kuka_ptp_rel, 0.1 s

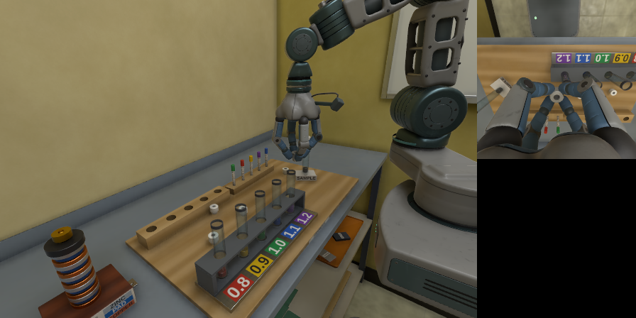R joints 59 -91 -2 122 1 61 -12, 396 9 197, 1 0 -100, 73 68 0, 17, tips 0 -18 156, 18 0 157, 0 18 157, -18 0 157. Torso joints 591. Base. Camera 131 575 424, 59 -72 -36, -78 -62 -6

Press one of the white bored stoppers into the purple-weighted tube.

PTP_REL {A1 -1.08, A2 0.03, A3 0.06, A4 -1.20, A5 0.01, A6 1.15, A7 1.04}
GRIP(2.3)
